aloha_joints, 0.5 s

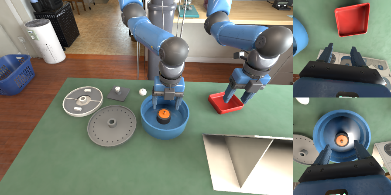R joints -26 29 70 0 -99 26, 554 15 97, 0 0 -100, 0 100 0, 73. L joints 7 17 93 0 -110 -7, 528 273 119, 0 0 -100, 0 100 0, 57. Torso joints 764. Base. Camera 915 -42 524, -68 -3 -73, -5 100 1
[0.127, 0.293, 1.619, -0.002, -1.913, -0.128, 0.60, -0.451, 0.504, 1.221, 0.004, -1.725, 0.452, 0.78, 0.764, 0.000, 0.000, 0.000]

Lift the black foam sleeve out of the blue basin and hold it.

[0.127, 0.294, 1.618, -0.002, -1.913, -0.128, 0.60, -0.450, 0.511, 1.052, 0.004, -1.563, 0.451, 0.78, 0.764, 0.000, 0.000, 0.000]
